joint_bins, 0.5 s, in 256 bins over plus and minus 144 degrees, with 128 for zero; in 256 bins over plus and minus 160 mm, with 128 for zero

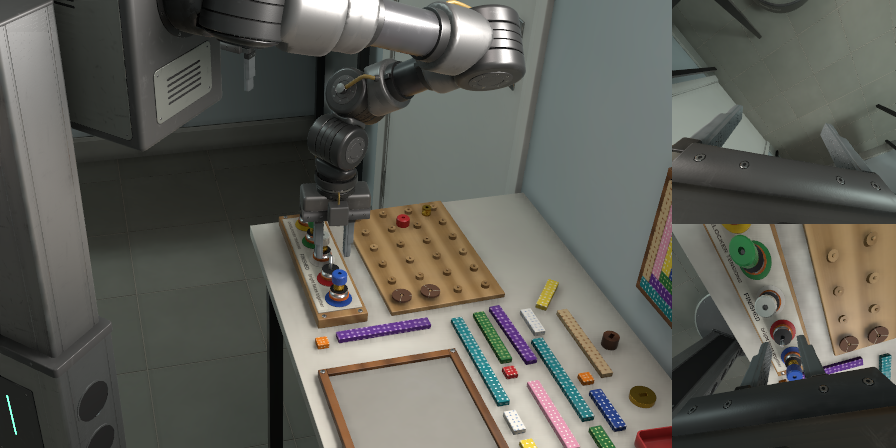R joints 70 36 -123 117 -55 -34 -52, 326 -253 86, 0 0 -100, 60 -80 -1, 36. L joints 38 -6 -6 65 -3 -103 11, 633 172 171, 0 0 -100, 0 100 0, 110. Torso joints 888. Camera -801 -832 1010, 73 37 -57, 48 -88 3

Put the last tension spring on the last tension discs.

132 128 131 115 129 140 125 84 128 128 128 128 128 128 128 255 128
